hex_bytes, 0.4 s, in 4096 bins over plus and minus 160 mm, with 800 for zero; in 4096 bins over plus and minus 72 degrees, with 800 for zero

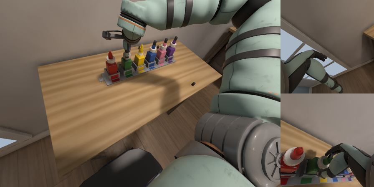R -13 287 402, 1 100 0, -4 0 100, 47, tips 13 10 105, 18 69 105, 3 69 106. L -487 120 -45, 0 100 0, 77 0 -64, 81, tips 13 10 103, 18 -89 104, 3 -90 105. Base. Camera 405, 14 83 54, 99 -17 0

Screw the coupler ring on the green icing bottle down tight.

7FA7F87FA8028012FA96380183F7F97FE7CA7F88007DF7F28068017FE800800800000800800800800800800800800800800800800
